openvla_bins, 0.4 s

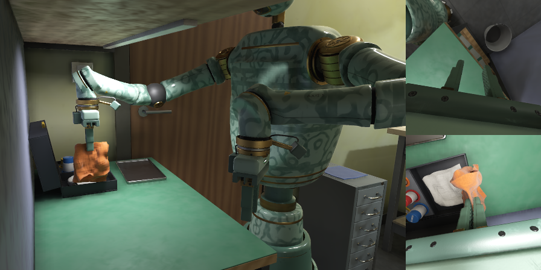R -362 38 1003, -2 98 18, 47 17 -87, 3. L 94 153 636, -3 98 19, -38 16 -91, 36. Base. Camera 404, 3 -98 -19

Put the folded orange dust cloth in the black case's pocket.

124 128 133 128 128 128 0 128 128 128 128 128 128 83 128 128 128
